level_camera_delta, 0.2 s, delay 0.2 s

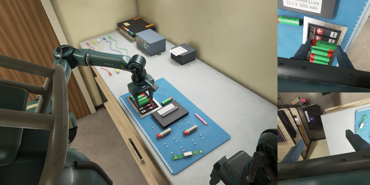R 150 395 84, 0 100 0, -48 0 88, 110. L -33 577 569, 6 100 4, -88 7 -48, 64. Base. Camera 634, -7 68 73, 99 10 0

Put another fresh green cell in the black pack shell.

L500511500500500500490 B500500500
